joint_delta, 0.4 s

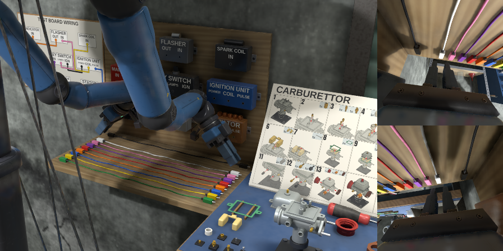R joints -9 26 59 -40 -92 100, 577 -280 53, 0 -65 -76, 100 0 0, 16. L joints -13 27 56 -39 -94 104, 577 241 51, 0 64 -76, -100 0 1, 17. Torso joints 737. Base. Camera -676 -776 677, 83 44 -36, 47 -88 2

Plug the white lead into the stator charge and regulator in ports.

R499502483502515509500 L500503482501515512500 B500500500
